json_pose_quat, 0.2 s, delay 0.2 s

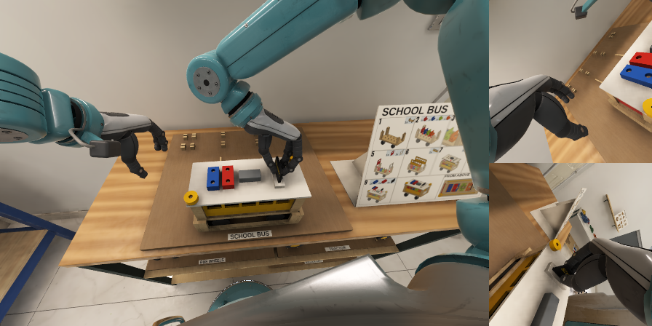R 345 -160 199, -35 -2 -94, -26 -96 11, 2, tips 16 36 124, 24 52 126, 6 54 125. L 440 108 214, 0 1 -100, -91 41 0, 63, tips 15 -7 124, 24 -86 125, 7 -86 125. Base. Head -16 50. Camera 151 -22 485, 62 -18 -77, -28 -96 0
{"right": {"position": [0.345, -0.160, 0.199], "rotation": [0.034, 0.975, -0.139, -0.173], "gripper": 0.002, "thumb": [0.016, 0.036, 0.124], "index": [0.024, 0.052, 0.126], "middle": [0.006, 0.054, 0.125]}, "left": {"position": [0.440, 0.108, 0.214], "rotation": [0.003, -0.541, 0.841, 0.002], "gripper": 0.063, "thumb": [0.015, -0.007, 0.124], "index": [0.024, -0.086, 0.125], "middle": [0.007, -0.086, 0.125]}, "base": [0.000, 0.000, 0.000], "head": [-0.286, 0.873]}

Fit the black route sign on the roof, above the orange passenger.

{"right": {"position": [0.345, -0.160, 0.194], "gripper": 0.000, "thumb": [0.015, 0.039, 0.123], "index": [0.023, 0.050, 0.125], "middle": [0.006, 0.053, 0.125]}, "left": {"gripper": 0.064, "index": [0.024, -0.085, 0.125], "middle": [0.006, -0.086, 0.125]}, "head": [-0.283, 0.872]}
